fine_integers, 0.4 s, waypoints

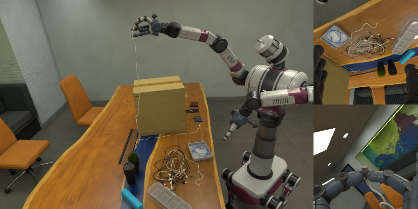R 717 -538 1788, 88 -40 27, -13 -74 -66, 5, tips 0 -13 129, 23 86 142, 0 10 130, -23 87 141. L 529 2 1210, 11 -40 -91, 97 26 0, 126, tips 0 76 145, 23 -74 147, 0 -74 147, -23 -74 147. Camera 1423 537 1915, -53 -71 -46, -77 63 -8
71743,-53784,178813,-14641,9774,-22803,512,0,-1258,12901,2303,8557,14212,0,1024,13000,-2303,8719,14122,52939,164,120994,16930,22062,-3598,12610,0,7573,14487,2303,-7407,14654,0,-7407,14654,-2303,-7407,14654

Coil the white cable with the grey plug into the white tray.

73500,-54646,172785,-8911,13632,-16152,0,0,-387,12353,2303,8527,14230,0,-249,12279,-2303,8922,13977,52970,149,120970,17000,22082,-3640,12610,0,7574,14486,2303,-7407,14654,0,-7407,14654,-2303,-7407,14654
